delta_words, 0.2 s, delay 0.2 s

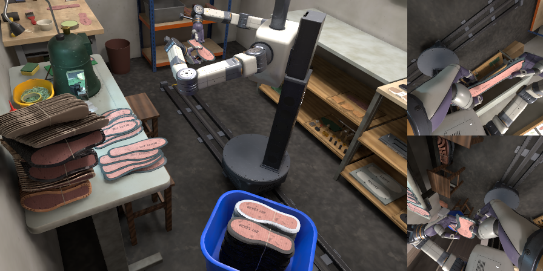R 6 787 1770, 12 0 -99, -5 100 -1, 0, tips 15 39 124, 20 53 126, 4 53 125, -13 47 122, -28 49 109. L 30 793 1651, 80 -7 60, 2 -99 -14, 24, tips 14 -24 124, 21 -63 125, 4 -63 124, -14 -61 123, -29 -65 110. Base. Camera 1706, 4 65 76, 100 -6 0

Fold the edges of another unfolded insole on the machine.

R right 0t501512495i500491497m501497499r500500500l500500500 L right 0 open 15t500505501i500489500m500490501r501486499l501487499 B500500500
